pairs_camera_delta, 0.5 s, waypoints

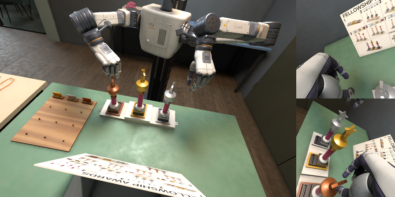R -157 -102 631, -12 71 69, 85 43 -30, 10, tips 15 29 124, 15 65 126, 7 44 74, -10 40 65, -21 39 59. L 173 -52 581, -20 69 69, -15 -72 68, 11, tips 15 -29 125, 16 -65 125, 7 -43 74, -10 -40 66, -21 -39 60. Base. Camera 1417, 12 -71 -69

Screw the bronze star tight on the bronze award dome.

R: position x=-2 y=+10 z=+12 rotation rx=+0.6 ry=-3.8 rz=-3.6 grip=-4 thumb thumb_x=+0 thumb_y=+4 thumb_z=+0 index index_x=+1 index_y=-6 index_z=+0 middle middle_x=+0 middle_y=+0 middle_z=+0 little little_x=+0 little_y=+0 little_z=-1 | L: position x=+0 y=-1 z=+0 rotation rx=-0.1 ry=+0.0 rz=+0.0 grip=-1 thumb thumb_x=+0 thumb_y=+0 thumb_z=+0 index index_x=+0 index_y=+0 index_z=+0 middle middle_x=+0 middle_y=+0 middle_z=+0 ring ring_x=+0 ring_y=+0 ring_z=+0 little little_x=+0 little_y=+0 little_z=+0 | base forward=+0 left=+0 turn_left=+0.0
